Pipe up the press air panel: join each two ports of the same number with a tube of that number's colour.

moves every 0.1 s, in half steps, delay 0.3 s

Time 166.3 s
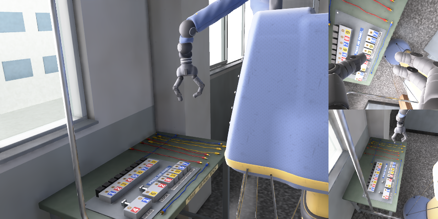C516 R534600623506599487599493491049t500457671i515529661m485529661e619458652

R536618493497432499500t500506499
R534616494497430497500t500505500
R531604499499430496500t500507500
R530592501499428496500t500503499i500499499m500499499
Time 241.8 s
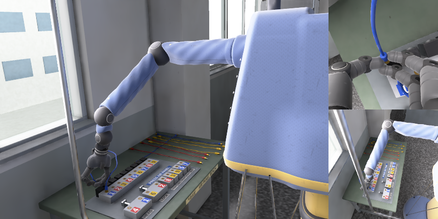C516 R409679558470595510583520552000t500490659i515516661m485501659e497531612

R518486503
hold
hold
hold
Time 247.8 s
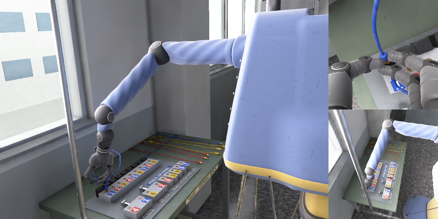C516 R414676559473595515583516554000t500491659i515517661m485500658e497530613

hold
hold
hold
hold
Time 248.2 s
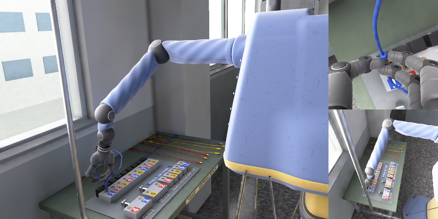C516 R414675560474595515583514554000t500491659i515517661m485500658e497529613

R499498498
R487498504t500509494i500489495m500496498
R471500509499500503500i500490495m500497498
R459506509495500504500t500507495i500491496m500498499
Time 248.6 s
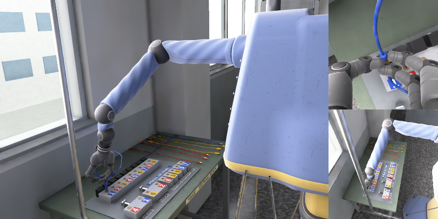C516 R414675560474595515583514554000t500491659i515517661m485500658e497529613

R450510507493500504500
R455508504494500506500e496516493
R471506501t500507496m500498499e496514493
R485500498499500503500t500508495m500497498e500512500
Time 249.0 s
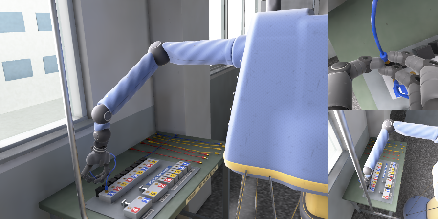C516 R405677562472595512583518553000t500491659i515516661m485501658e497532612

Rt500507496m500498499e500508500
Rt500506496i500492496m500499499
hold
hold
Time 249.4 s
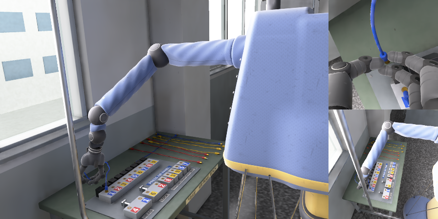C516 R401678562470595510583520553000t500491659i515516661m485501658e496534611

hold
hold
hold
hold
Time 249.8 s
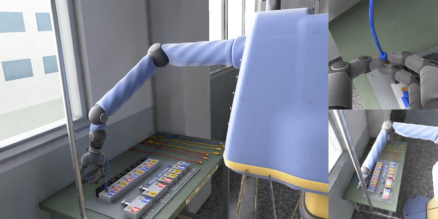C516 R401678562470595510583520553000t500491659i515516661m485501658e496533612

R517512486
R531524478
R526520482
R515510489
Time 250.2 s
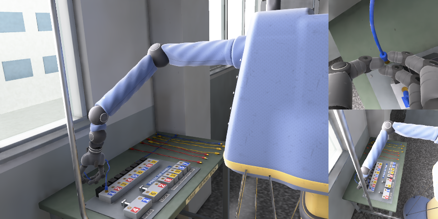C516 R402679561470595510583520553000t500491659i515516661m485501658e496534612

R510502493498500501500
R508498493
R506498494
R506498494
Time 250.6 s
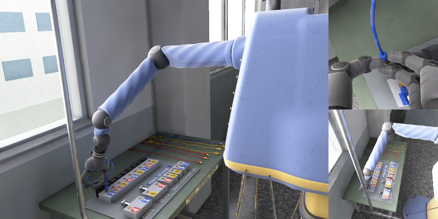C516 R406682559470595510583521553000t500491659i515516661m485501658e497536612

R508498493m500498499
R508498493t500508495i500491496m500497499
R510498493t500509494i500490495m500496498
R510496493t500510493i500489494
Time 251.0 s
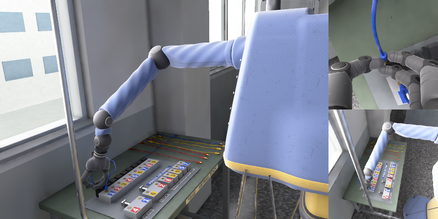C516 R407682558470595510583521552000t500490659i515517661m485501658e497536613

R508494493t500512492i500488494m500495497
Ri500487494
R506496494
hold
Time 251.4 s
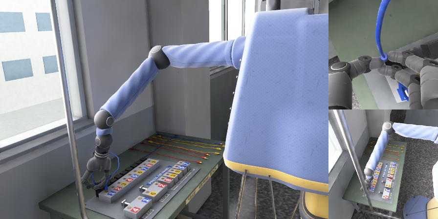C516 R408682557470595510583521552000t500490660i515517662m485500658e497536613

hold
hold
hold
hold
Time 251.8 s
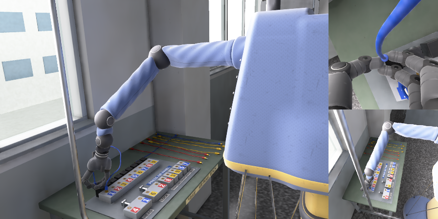C516 R409682557470595510583521552000t500490660i515517662m485500658e497536613

R503494497
R503490497
R503484497
R503480497
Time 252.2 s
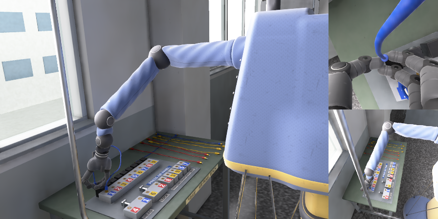C516 R409682557470595510583521552000t500490660i515517662m485500658e497536613

R503484497
Rt500510493i500488494m500496498
Rt500507495i500490495m500499499
Rt500506496i500491496
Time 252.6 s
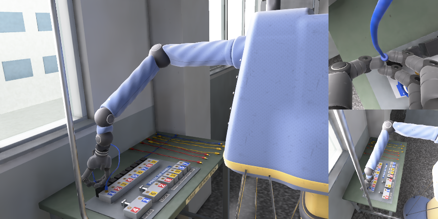C516 R409679557470595510582521552000t500490659i515517662m485500658e498534614

Rm500500499
hold
R506494498502500499500t500508495i500490495m500497499
R515486502506500498500t500511492i500487493m500494497
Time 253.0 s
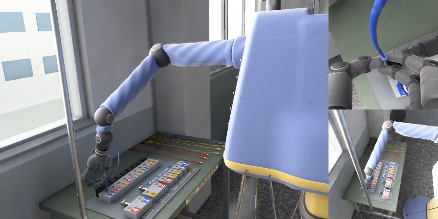C516 R409679557470595510583521552000t500490659i515517662m485501658e498534614

R523482506509500495500t500512492
R523480507509500495500
R520484504507500496500
hold
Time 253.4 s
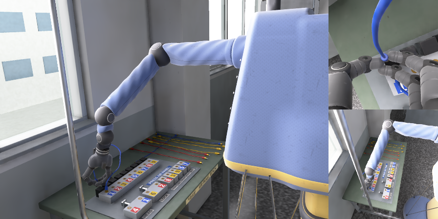C516 R412677558471595513583518553000t500490659i515517662m485500658e497532613

R502496499
hold
hold
R501498497
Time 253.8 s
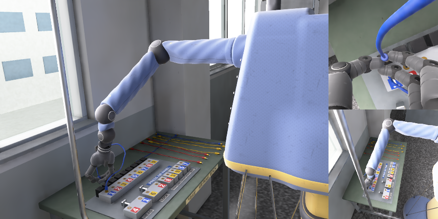C516 R414675559473595516583515554000t500490659i515517662m485500658e497530613

hold
hold
R501474497499500498500
R501448497499500496500
